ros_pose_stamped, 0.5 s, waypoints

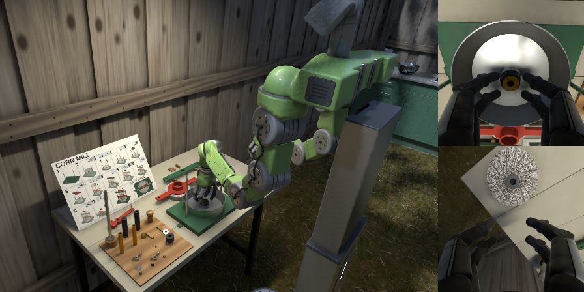R 457 -375 129, 12 -7 -99, 50 86 0, 52, tips 19 -34 147, 18 34 147, -18 34 147, -18 -34 147. L 463 48 61, 1 0 -100, 1 100 0, 37, tips 19 27 146, 18 -27 146, -18 -26 146, -18 27 146. Base. Camera -283 918 932, 55 -70 -46, -76 -65 7
right_pose: {position: {x: 0.4570, y: -0.3753, z: 0.1291}, orientation: {x: 0.260, y: 0.963, z: -0.018, w: 0.067}}
right_gripper: {position: 0.0520}
right_thumb: {thumb_x: 0.0189, thumb_y: -0.0341, thumb_z: 0.1469}
right_index: {index_x: 0.0184, index_y: 0.0338, index_z: 0.1465}
right_middle: {middle_x: -0.0184, middle_y: 0.0345, middle_z: 0.1468}
right_ring: {ring_x: -0.0184, ring_y: -0.0345, ring_z: 0.1469}
left_pose: {position: {x: 0.4628, y: 0.0484, z: 0.0613}, orientation: {x: 0.003, y: 1.000, z: 0.002, w: 0.004}}
left_gripper: {position: 0.0374}
left_thumb: {thumb_x: 0.0187, thumb_y: 0.0266, thumb_z: 0.1461}
left_index: {index_x: 0.0184, index_y: -0.0268, index_z: 0.1463}
left_middle: {middle_x: -0.0184, middle_y: -0.0261, middle_z: 0.1465}
left_ring: {ring_x: -0.0184, ring_y: 0.0267, ring_z: 0.1464}
base: {forward: 0.0000, left: 0.0000, turn_left: 0.000}

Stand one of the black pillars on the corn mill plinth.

right_pose: {position: {x: 0.4571, y: -0.3752, z: 0.1291}, orientation: {x: 0.260, y: 0.963, z: -0.018, w: 0.067}}
right_gripper: {position: 0.0522}
right_thumb: {thumb_x: 0.0181, thumb_y: -0.0345, thumb_z: 0.1468}
right_index: {index_x: 0.0184, index_y: 0.0336, index_z: 0.1469}
right_middle: {middle_x: -0.0184, middle_y: 0.0344, middle_z: 0.1469}
right_ring: {ring_x: -0.0184, ring_y: -0.0344, ring_z: 0.1470}
left_pose: {position: {x: 0.4636, y: 0.0488, z: 0.0824}, orientation: {x: 0.001, y: 1.000, z: 0.002, w: 0.004}}
left_gripper: {position: 0.0393}
left_thumb: {thumb_x: 0.0187, thumb_y: 0.0279, thumb_z: 0.1462}
left_index: {index_x: 0.0184, index_y: -0.0287, index_z: 0.1463}
left_middle: {middle_x: -0.0184, middle_y: -0.0280, middle_z: 0.1464}
left_ring: {ring_x: -0.0184, ring_y: 0.0279, ring_z: 0.1463}
base: {forward: 0.0001, left: 0.0001, turn_left: 0.000}
